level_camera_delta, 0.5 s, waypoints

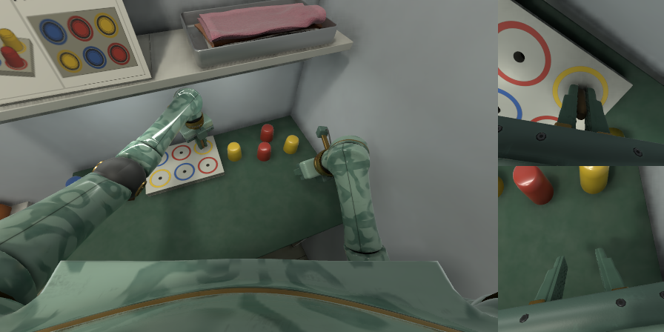R 180 505 300, -15 91 39, 94 0 35, 40. L -187 567 455, -1 100 1, 77 0 63, 11. Base. Head 0 58. Camera 605, 0 85 53, 100 0 0

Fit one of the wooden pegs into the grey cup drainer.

R500500500500501499500 L500498500500500500489 B500500500 E498500
